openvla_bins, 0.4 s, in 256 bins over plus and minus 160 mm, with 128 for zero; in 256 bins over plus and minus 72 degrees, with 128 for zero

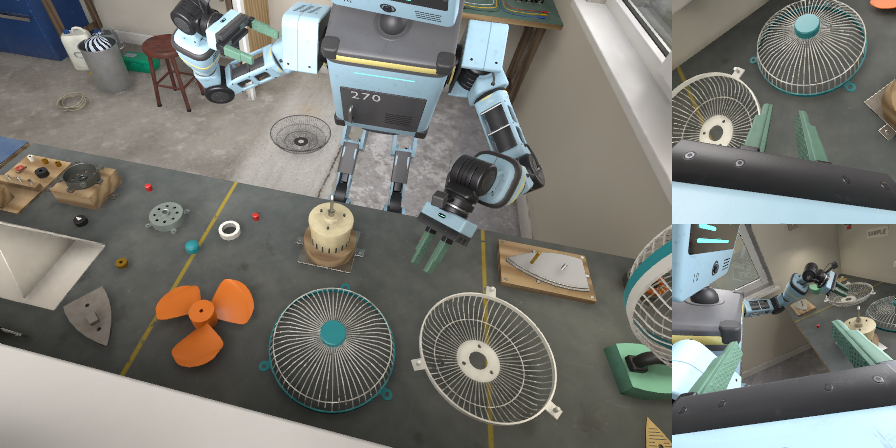R -182 -438 918, 90 43 -11, -42 75 -50, 110. L 186 83 794, -45 88 15, -52 -40 76, 29. Base. Camera 797, 4 -65 -76

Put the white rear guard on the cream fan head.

128 128 128 128 128 128 255 154 154 139 129 119 117 83 128 128 128
